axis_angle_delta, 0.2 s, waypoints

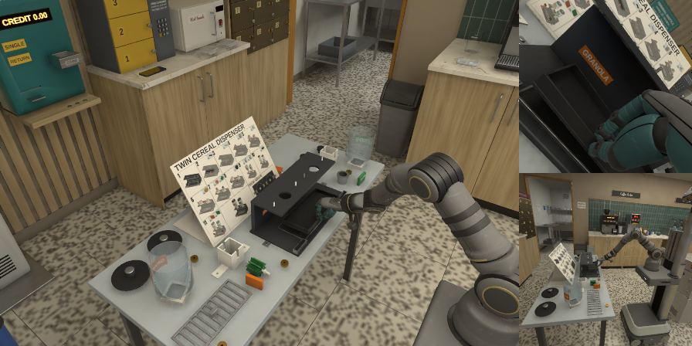R 573 -176 49, 33 -5 -94, 94 4 33, 0, tips 13 36 104, 18 44 106, 3 45 105. Base. Camera 181 696 887, 49 -66 -57, -81 -59 -1

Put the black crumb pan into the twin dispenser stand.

position: 0.2 0.0 0.1; rotation: -0.64 -0.71 -0.30 0.3; thumb: 0.6 3.3 -2.1; index: -0.3 -2.8 -1.7; middle: 0.1 -1.5 -0.9
base: 0.0 0.0 0.0
